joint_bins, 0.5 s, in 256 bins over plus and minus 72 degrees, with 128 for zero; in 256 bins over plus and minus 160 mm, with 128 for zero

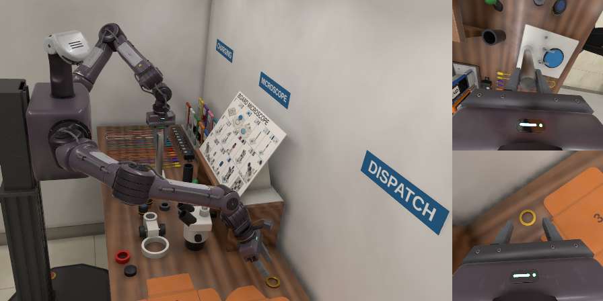R joints 101 61 -122 75 -42 -16 -46, 649 -517 69, 53 -30 -79, -51 -86 -1, 63. L joints 144 28 -126 119 -62 37 -89, 410 115 223, 0 0 -100, -99 -11 0, 31. Torso joints 654. Base. Camera 133 -1339 942, 33 83 -45, 94 -31 11

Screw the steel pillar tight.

128 128 128 128 128 128 128 146 130 127 125 129 132 129 27 38 128 128 128 128
